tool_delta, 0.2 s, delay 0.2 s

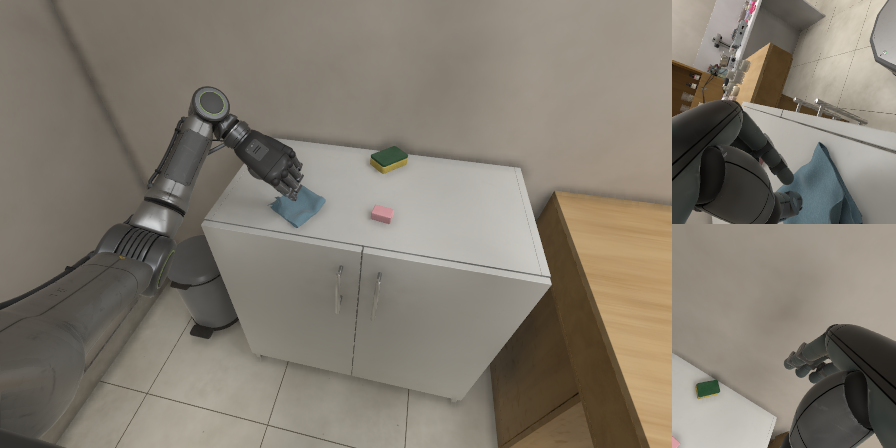R 179 -118 547, 0 100 0, 22 0 98, 114, tips 18 -13 147, 25 124 148, 5 125 149, -15 125 145, -33 123 122. L -113 515 620, 35 90 27, -72 8 69, 1, tips 18 -42 148, 19 -69 149, 8 -52 88, -12 -48 78, -25 -46 71. Head 13 45. Camera 577, 0 71 71, 100 0 0

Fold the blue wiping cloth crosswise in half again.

R500500516 L501500502500500500499t500501500i500500500r500500499l500500500
